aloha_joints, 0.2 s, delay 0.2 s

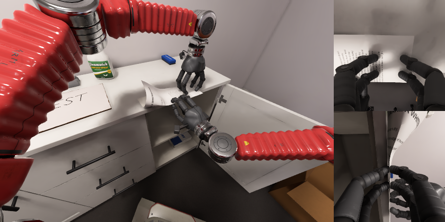R joints 101 30 -111 127 -29 -57 109, 549 82 823, 71 70 0, 0 0 100, 0, tips 18 -6 146, 18 7 146, -18 7 146, -18 -6 146. L joints 131 10 -114 67 -60 83 5, 646 44 835, 0 0 -100, 70 -71 0, 40, tips 18 27 146, 18 -29 146, -18 -29 146, -18 27 146. Torso joints 198. Head 16 44. Camera 189 23 1120, 69 20 -70, 28 -96 0
[2.279, 0.175, -1.993, 1.175, -1.048, 1.450, 0.086, 0.32, 0.018, 0.027, 0.146, 0.018, -0.029, 0.146, -0.018, -0.029, 0.146, -0.018, 0.027, 0.146, 1.754, 0.529, -1.934, 2.223, -0.506, -1.000, 1.894, 0.00, 0.018, -0.006, 0.146, 0.018, 0.007, 0.146, -0.018, 0.007, 0.146, -0.018, -0.006, 0.146, 0.198, 0.279, 0.769]

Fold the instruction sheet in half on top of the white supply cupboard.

[2.297, 0.188, -1.984, 1.186, -1.044, 1.464, 0.086, 0.31, 0.018, 0.028, 0.146, 0.018, -0.028, 0.146, -0.018, -0.027, 0.147, -0.018, 0.029, 0.147, 1.755, 0.528, -1.933, 2.226, -0.506, -1.004, 1.891, 0.00, 0.018, 0.024, 0.126, 0.018, -0.034, 0.115, -0.018, -0.034, 0.115, -0.018, 0.035, 0.115, 0.197, 0.280, 0.770]
